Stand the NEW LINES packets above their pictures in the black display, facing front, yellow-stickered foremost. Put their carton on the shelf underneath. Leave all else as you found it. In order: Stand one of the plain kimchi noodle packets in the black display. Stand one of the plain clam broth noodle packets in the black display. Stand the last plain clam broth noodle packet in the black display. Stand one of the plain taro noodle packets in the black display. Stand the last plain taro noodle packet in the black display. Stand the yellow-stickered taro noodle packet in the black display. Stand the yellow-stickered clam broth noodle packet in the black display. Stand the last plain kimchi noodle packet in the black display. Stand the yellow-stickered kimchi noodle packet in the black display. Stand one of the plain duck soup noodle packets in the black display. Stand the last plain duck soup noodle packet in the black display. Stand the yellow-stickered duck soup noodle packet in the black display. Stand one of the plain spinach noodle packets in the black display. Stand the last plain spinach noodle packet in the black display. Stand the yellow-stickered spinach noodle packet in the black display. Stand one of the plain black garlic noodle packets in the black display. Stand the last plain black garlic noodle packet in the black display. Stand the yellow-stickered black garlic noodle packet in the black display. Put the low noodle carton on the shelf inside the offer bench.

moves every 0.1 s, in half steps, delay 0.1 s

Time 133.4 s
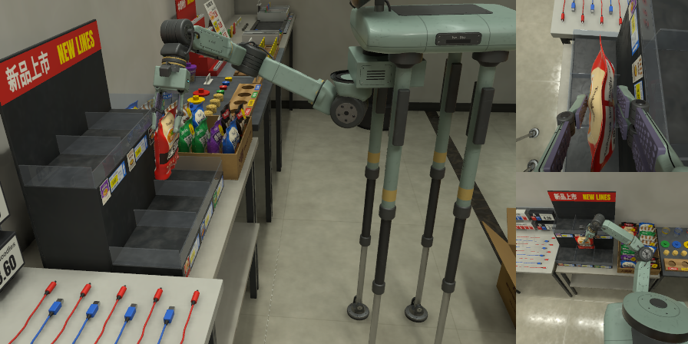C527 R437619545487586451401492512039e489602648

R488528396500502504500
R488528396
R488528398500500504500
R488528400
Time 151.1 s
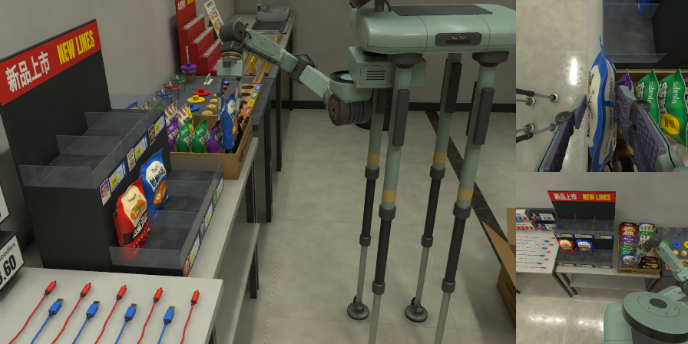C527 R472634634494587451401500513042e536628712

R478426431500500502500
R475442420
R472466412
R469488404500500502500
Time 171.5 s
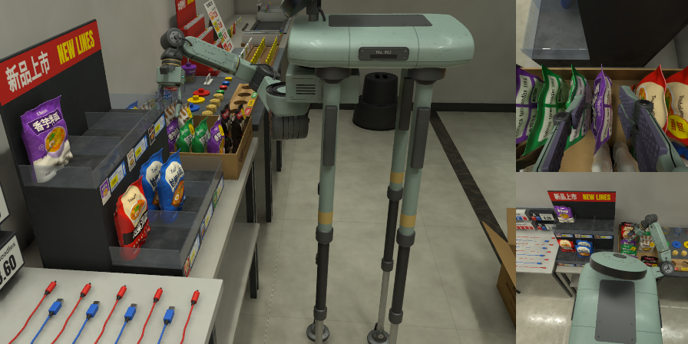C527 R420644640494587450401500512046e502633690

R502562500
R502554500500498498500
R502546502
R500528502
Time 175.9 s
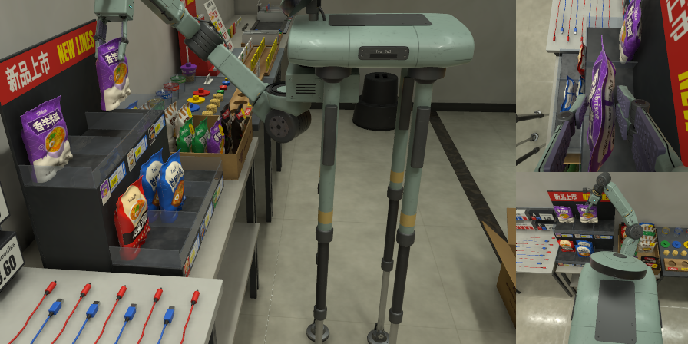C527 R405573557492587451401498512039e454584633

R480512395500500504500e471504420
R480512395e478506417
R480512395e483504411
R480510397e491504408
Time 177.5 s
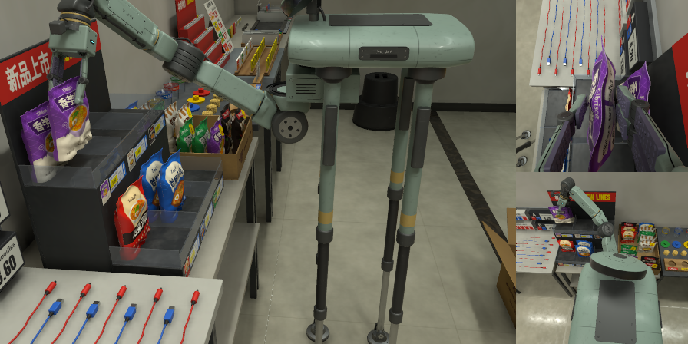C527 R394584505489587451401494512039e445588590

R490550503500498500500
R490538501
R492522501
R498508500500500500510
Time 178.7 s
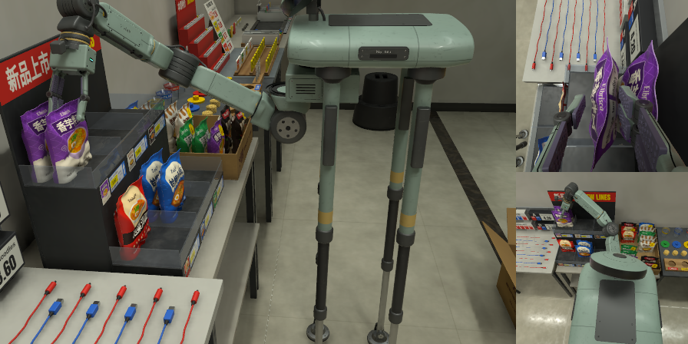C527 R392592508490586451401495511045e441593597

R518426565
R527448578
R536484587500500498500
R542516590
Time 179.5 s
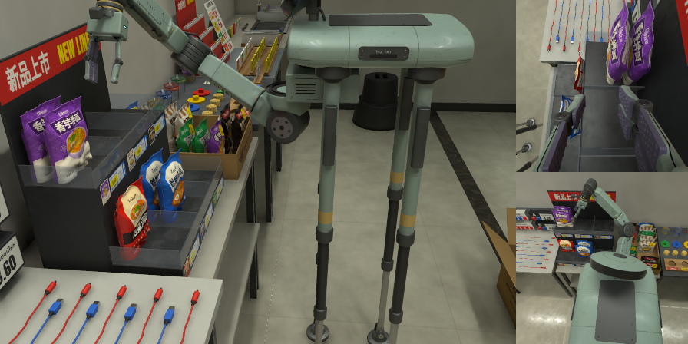C527 R406583541490586450401495511045e446592628

R546548584
R546550584
R548550586
R546548584500500496500e552536589
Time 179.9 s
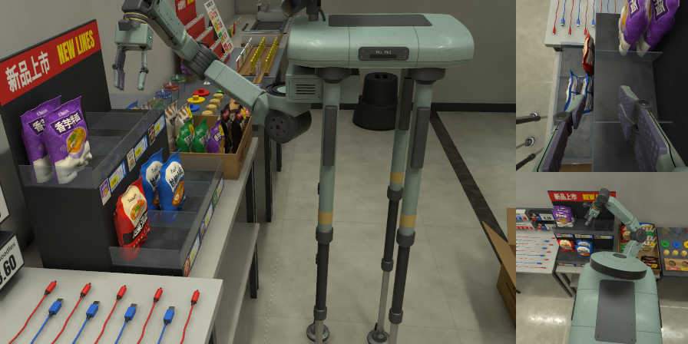C527 R416593560490586450401496512045e450603649

R546550584e560534586
R546550584e567538583
R546552584e573538577
R546552584500498496500e576542572
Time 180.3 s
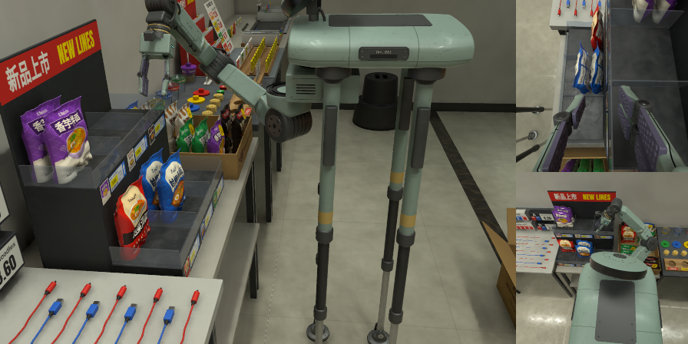C527 R426603578491586450401497512045e463612667

R546552584e587534565
R546554584e588544559
R546554584502500498500e592542551
R543552582e595540544
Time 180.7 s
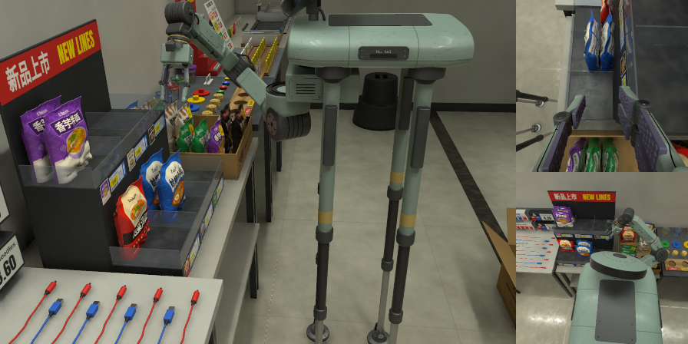C527 R437615596492586450401498511045e481622682

R543552580500500496500e602536537
R544556582e611534530
R543554580e612524520
R544554582e621522513
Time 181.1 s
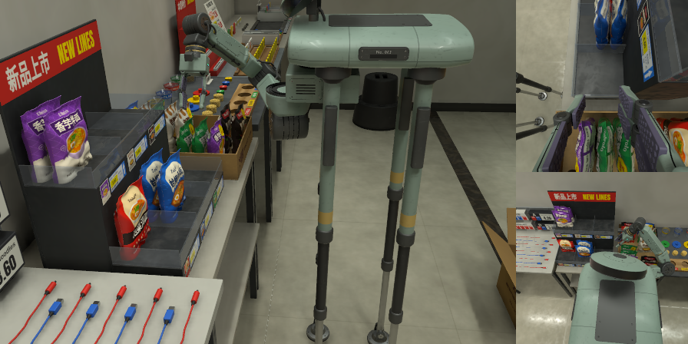C527 R446627614493586450401499512045e504630690

R541550575502500498500e606516503
R538548569e601510496
R530536554e575504493
R521524539500500498500e553498492
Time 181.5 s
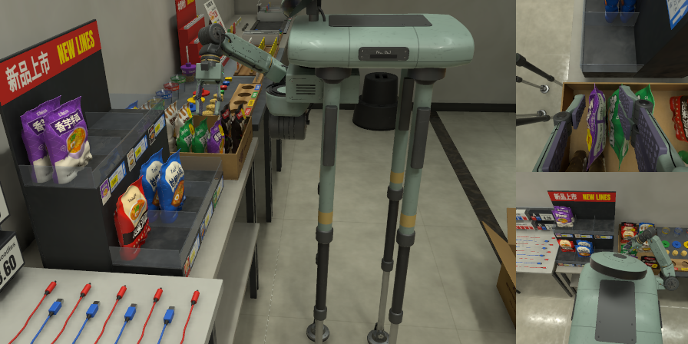C527 R456638631494586450401500512045e529635691

R510514519
hold
hold
hold
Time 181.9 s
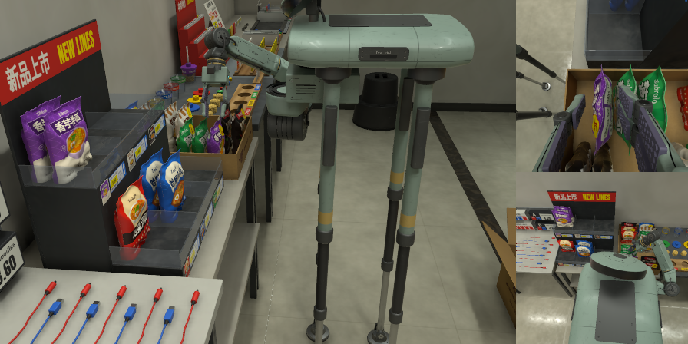C527 R459642636494586450401500512045e536635690

R500522500
R500546500
R500560500
R502560500
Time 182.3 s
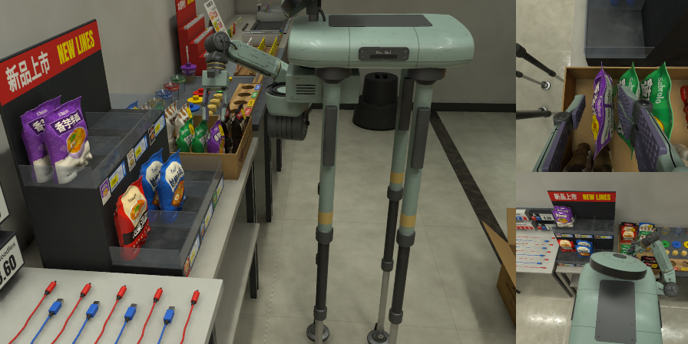C527 R459647636494586450401500512045e537639690

R502554500
R500544500e515526496
R500530502
R500514500502500500500
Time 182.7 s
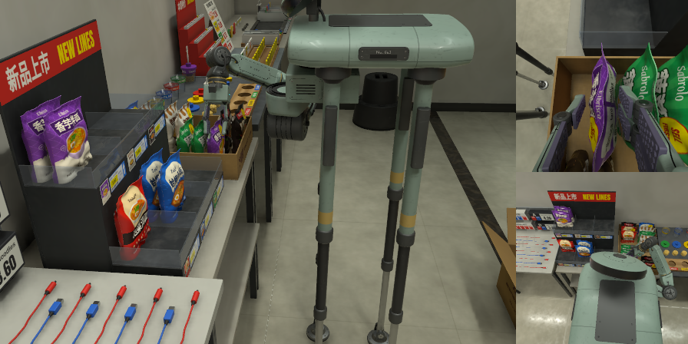C527 R459658636494586450401500512045e539647689

R500506500
hold
hold
R500500500500500500491
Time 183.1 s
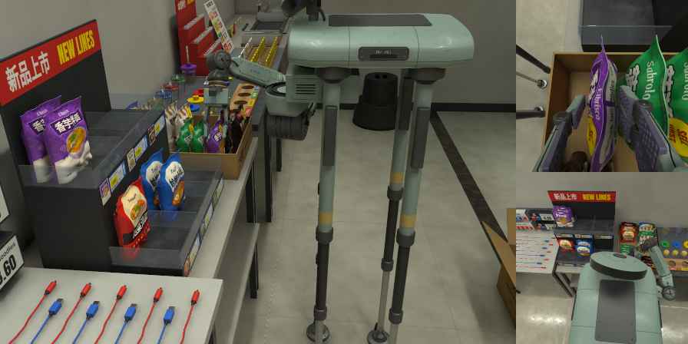C527 R459660636494587450401500512045e540648689

hold
hold
hold
hold
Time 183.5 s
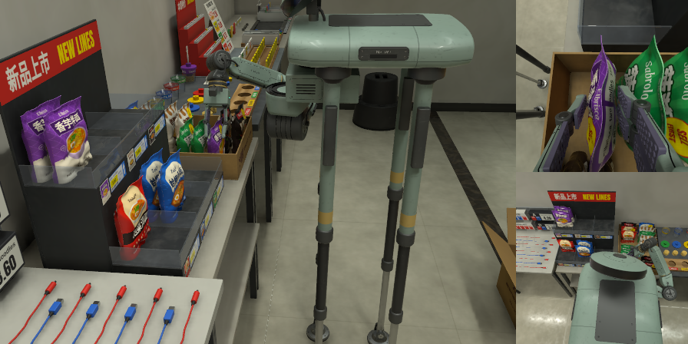C527 R459660636494587450401500512041e540648689

hold
R500496500
R500474500
R500448500
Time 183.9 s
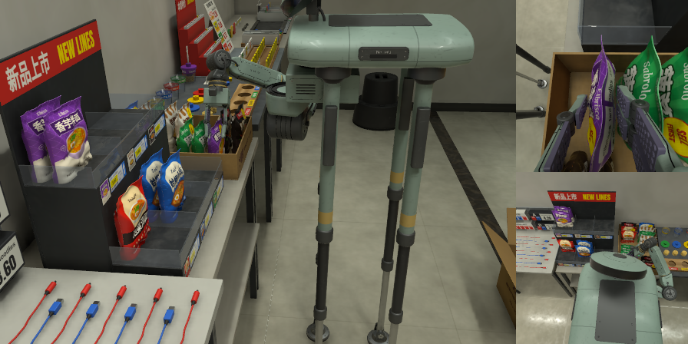C527 R459658636494587450401500512039e540646689

R500420498
R500404496
R499396490e482422502
R496398479
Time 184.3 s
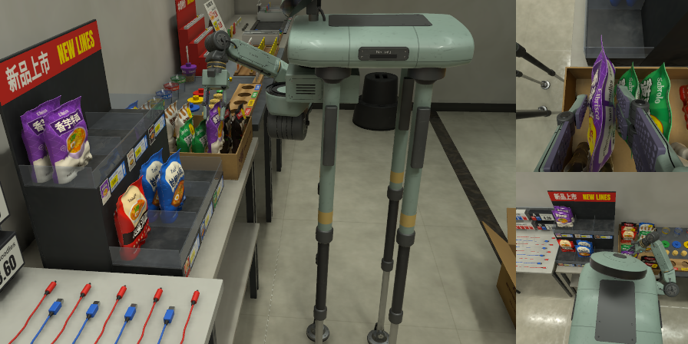C527 R459639635494587451401500512039e535633690

R495406459
R491418439
R483426427
R475430424498500502500e451426486
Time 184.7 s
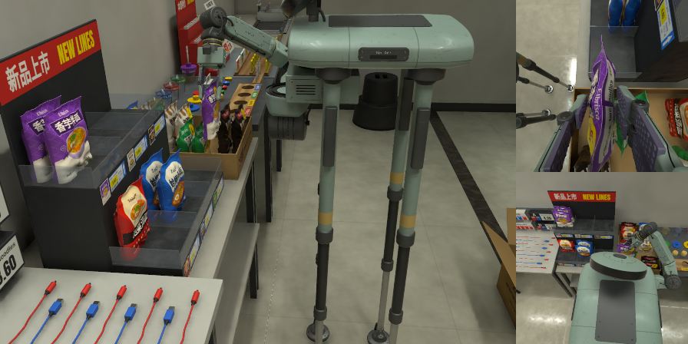C527 R457622625494587451401500512039e530620689

R469436420e450424480
R466442417500502502500
R464448415
R464448415e412462475
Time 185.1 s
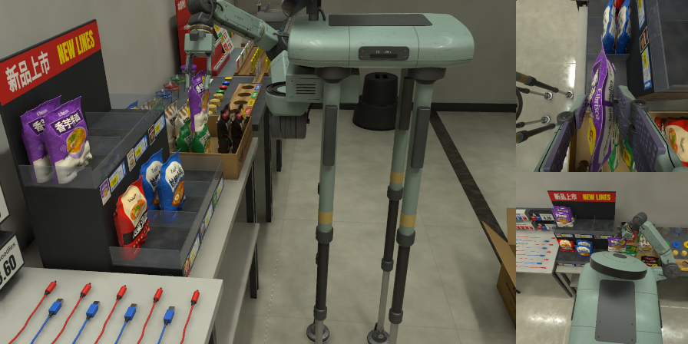C527 R450608608494587451401500512039e518603685

R462448413498500502500e388482474
R462450413e385482464
R464452413500500502500e387484454
R464450413500500504500e382490443
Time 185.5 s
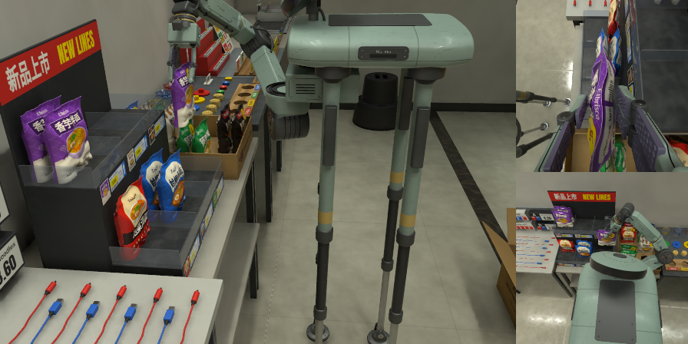C527 R442597589493587451401499512039e496596678

R462450413e395486435
R462450413e406480424
R464454413e417480419
R463456409e422480412
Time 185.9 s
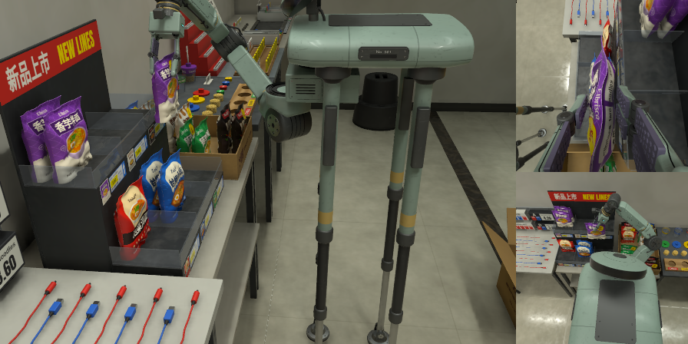C527 R434586570492587451401498512039e472592664

R461464409e430486409
R461470407500500504500e435492404
R459476402e444492401
R458484400e459488404
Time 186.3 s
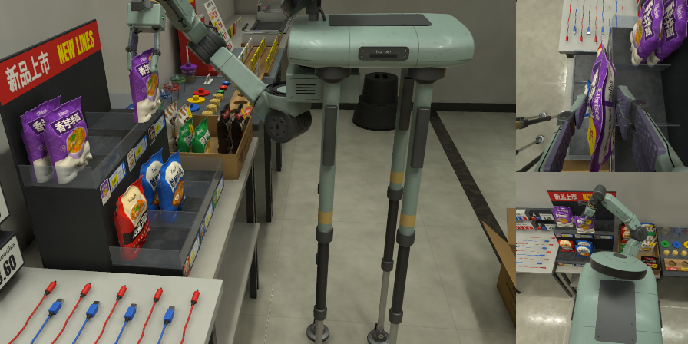C527 R425579549492587451401497512039e456588643

R458492400e461498403
R457498402e471500406
R457504402498502504500e473506404
R457508402e478510403
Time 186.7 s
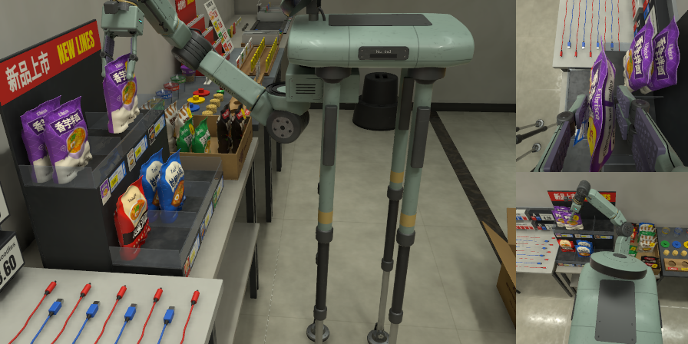C527 R416577528492587451401497512039e447586621

R461510409e489504408
R462510415500500502500
R469506436
R477504453
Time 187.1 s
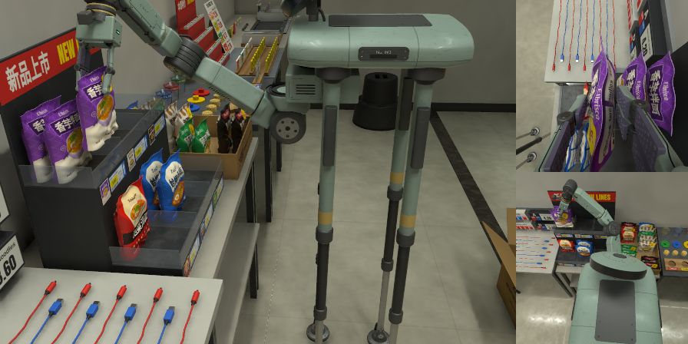C527 R408579508491587451401496512039e444587599

R489502478
R497500496
R498500502500500502500
hold
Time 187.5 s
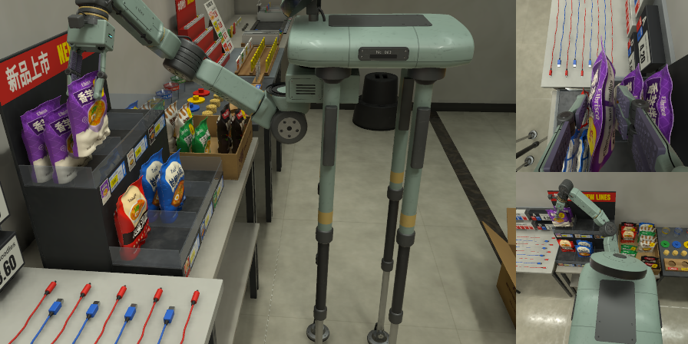C527 R406579504490587451401495512039e445586593

R500504502
R500520502
R498538502500498500500
R498554500
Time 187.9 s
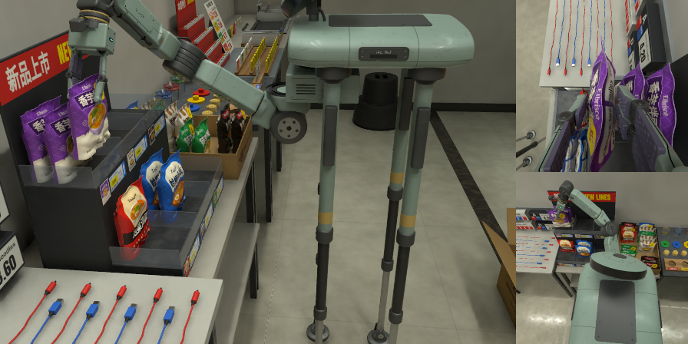C527 R405583504489587451401495512039e444587594

R498556500500498500500
R498548502
R498538502500498500500
R498522502
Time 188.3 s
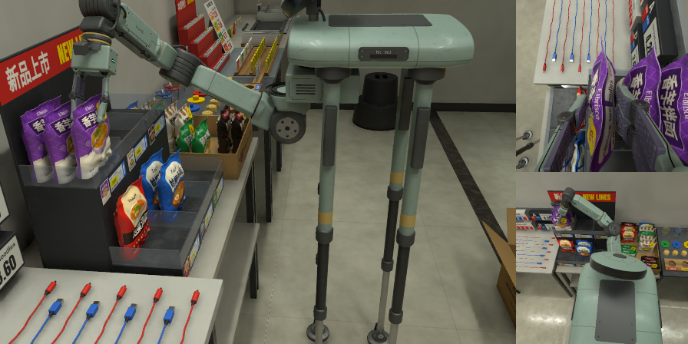C527 R405594504490587451401494511039e440594600

R500510500500500498510
R500502500500500500506
hold
R500500500500500500500
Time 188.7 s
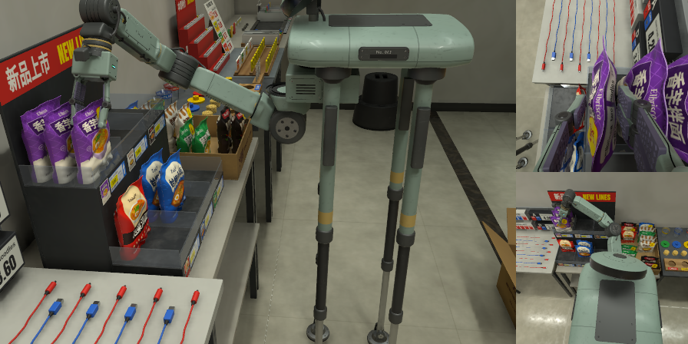C527 R405596504490587451401494510045e439596602

R500496502
R502480514
R505460529
R507438545
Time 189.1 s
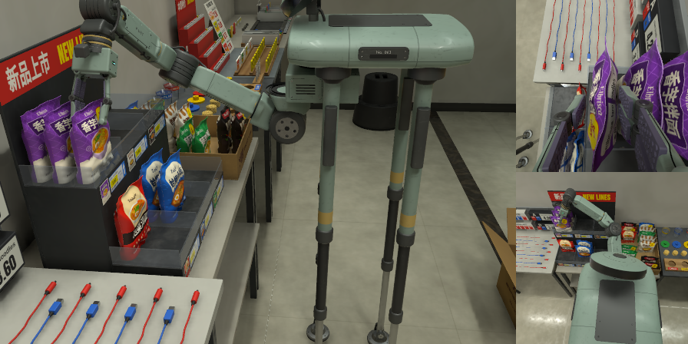C527 R405593506490587451401495511046e439595602

R509430558
R507442575
R503466589
R496494596500500498500
